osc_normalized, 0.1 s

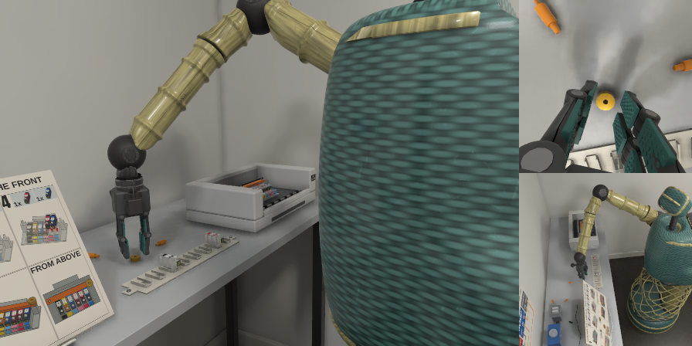R 697 43 38, -1 0 -100, -45 -89 0, 33. Base. Camera -109 667 409, 56 -81 -20, -82 -57 -2

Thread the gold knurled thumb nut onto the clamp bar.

[0.003, -0.001, -0.036, 0.000, 0.000, 0.000, 0.40, 0.000, 0.000, 0.000]
